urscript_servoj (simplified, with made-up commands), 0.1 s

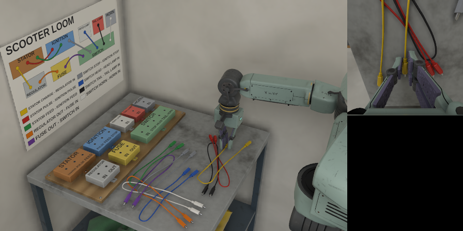R joints 85 105 -89 102 -77 88 -81, 648 -277 19, 1 -4 -100, 99 15 0, 10. Torso joints 579. Base. Camera 67 708 892, 53 -64 -56, -77 -64 -1
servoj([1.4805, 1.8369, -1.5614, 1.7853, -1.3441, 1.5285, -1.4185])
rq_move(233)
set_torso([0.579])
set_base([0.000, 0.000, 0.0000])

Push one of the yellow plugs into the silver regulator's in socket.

servoj([1.4753, 1.8424, -1.5501, 1.7797, -1.3290, 1.5334, -1.4034])
rq_move(255)
